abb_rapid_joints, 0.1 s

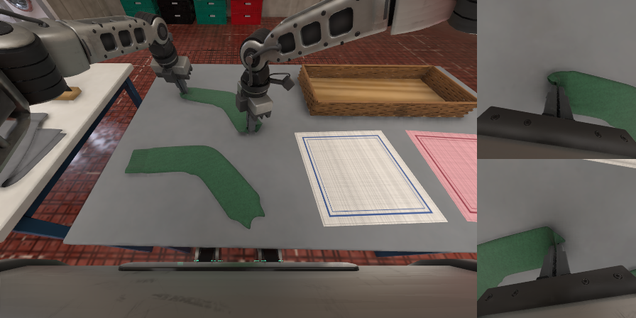R joints 110 10 -126 85 -65 61 -51, 474 -38 820, 2 1 -100, -92 -39 -2, 3. L joints 91 20 -106 43 100 -64 13, 664 206 822, 27 -7 -96, -17 -99 2, 2. Torso joints 311. Base. Head 0 56. Camera 112 0 1172, 56 0 -83, 0 -100 0
T_ROB_R: MoveAbsJ [110.4,10.1,-126.2,85.0,-64.7,61.0,-51.0], vmax, fine, tool0;
T_ROB_R: g_MoveTo 3.2;
T_ROB_L: MoveAbsJ [91.4,20.2,-106.0,43.2,99.8,-64.4,13.1], vmax, fine, tool0;
T_ROB_L: g_MoveTo 2.3;
Set_torso [311.4];
Set_base [0.0,0.0,0.0];
Set_head [0.0,56.0];

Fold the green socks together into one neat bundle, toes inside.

T_ROB_R: MoveAbsJ [114.8,11.9,-123.9,88.7,-62.9,64.0,-51.1], vmax, fine, tool0;
T_ROB_R: g_MoveTo 0.5;
T_ROB_L: MoveAbsJ [97.5,23.3,-107.9,49.7,102.2,-69.3,17.1], vmax, fine, tool0;
T_ROB_L: g_MoveTo 0.0;
Set_torso [312.5];
Set_head [0.0,55.9];
